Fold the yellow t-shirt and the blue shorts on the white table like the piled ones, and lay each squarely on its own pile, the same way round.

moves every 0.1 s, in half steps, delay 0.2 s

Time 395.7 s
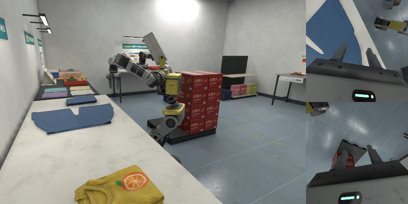C516 R466565723493595530405484526060e522522760 L418580614500600500596500472060e448520551

B537503583
B535502580
B534502577
B533502574
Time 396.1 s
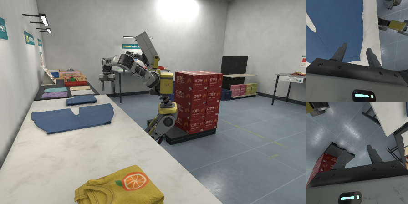C516 R431565707486595527401485502060e476522757 L412580590500600500600500496060e457520536

B531502571
R500500500 B529502567
B527502562
B525502557
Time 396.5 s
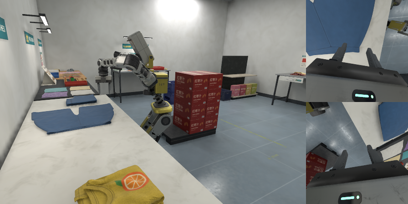C516 R407565689481595524403485482060e437522745 L412580571500600500599500516060e468520526

B523501551
B520501545
R501500502 B517500539
B514500533
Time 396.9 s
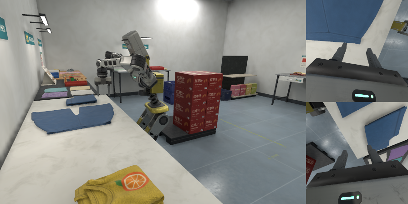C516 R388565668476595520408485464060e409522730 L415580553500600500594500534060e478520519

B512500527
L498500501 B509500520
B506500513
R501500502 L499500503
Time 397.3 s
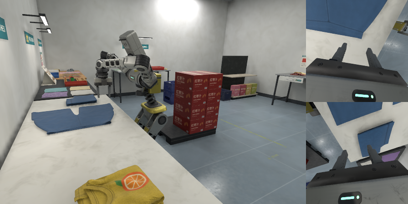C516 R380565656474595517412484456060e394522719 L418580544500600500590500543060e484520517

hold
R501500502
hold
hold
